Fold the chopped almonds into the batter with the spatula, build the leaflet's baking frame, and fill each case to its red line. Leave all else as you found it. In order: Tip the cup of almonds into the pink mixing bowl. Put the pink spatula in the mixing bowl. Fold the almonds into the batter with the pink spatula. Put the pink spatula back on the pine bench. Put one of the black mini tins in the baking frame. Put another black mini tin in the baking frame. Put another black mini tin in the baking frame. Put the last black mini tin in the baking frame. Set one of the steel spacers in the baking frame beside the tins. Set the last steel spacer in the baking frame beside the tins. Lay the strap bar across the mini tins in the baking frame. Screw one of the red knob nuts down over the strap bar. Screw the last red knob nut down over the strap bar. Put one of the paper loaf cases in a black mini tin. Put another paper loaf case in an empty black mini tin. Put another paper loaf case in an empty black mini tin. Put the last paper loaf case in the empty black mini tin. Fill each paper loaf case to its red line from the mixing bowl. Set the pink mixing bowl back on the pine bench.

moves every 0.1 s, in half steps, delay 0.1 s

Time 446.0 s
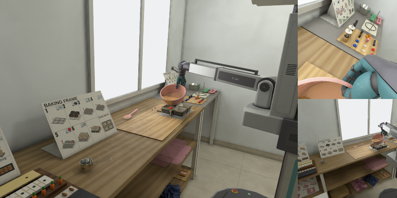C514 R567591711469594489549526583003t516545619i521562621m504565621r487561617l472566608e589539673

R501496502493500503500
R501496502t504519490i499485495r501496499
R503496501493500503500
R503498501
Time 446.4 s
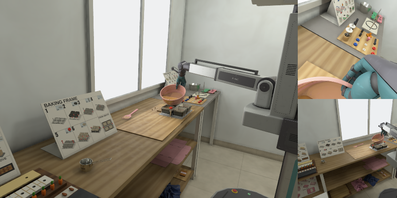C514 R568591712469594488549527583003t516545619i521562621m504565621r487561617l472566608e589539674

R503496501494500505500
R503496503
R503496503493500503500
R501496502493500503500
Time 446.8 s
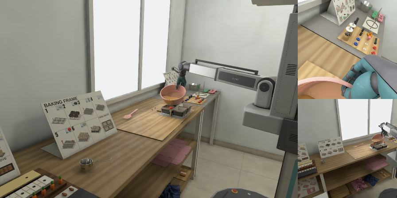C514 R568592712468594487548528583003t516545619i521562621m504565621r488561617l472566608e590539675

R504492500493500503500
R520482491
R539472480
R564476466494500505500
